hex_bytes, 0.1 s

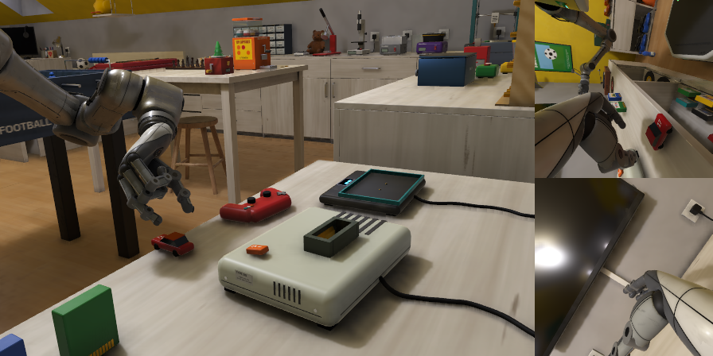R -264 67 122, 86 -10 50, 51 2 -86, 104, tips 9 -10 133, 25 112 135, 7 113 135, -11 113 131. L -158 250 666, 57 67 -48, 61 6 79, 27, tips 14 -21 134, 16 -81 136, 7 -47 81, -11 -44 71. Camera 322, -1 29 96, 100 4 0

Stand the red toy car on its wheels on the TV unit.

8008008008008008000008008008008008008008008008008008008008388177B57E59097F1A19800800800800800800800800800800800800
